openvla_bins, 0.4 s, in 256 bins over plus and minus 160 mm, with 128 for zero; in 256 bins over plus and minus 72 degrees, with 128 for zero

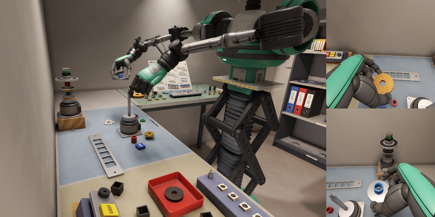R -212 -158 977, 6 95 -30, -98 1 -17, 34, tips 14 14 124, 14 81 125, 6 45 63, -10 43 56, -22 42 51. L -99 -58 745, -44 73 53, 58 -22 79, 32, tips 16 -14 124, 15 -77 125, 6 -44 64, -10 -42 58, -22 -41 52. Base. Camera 408, 5 -95 -31

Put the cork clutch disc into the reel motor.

128 128 128 128 128 128 50 128 128 128 128 128 128 128 128 128 128 128 128 128 128 128 113 98 184 127 143 133 46 128 128 128 128 128 128 128 128 128 128 128 128 128 128 128 128 128 128
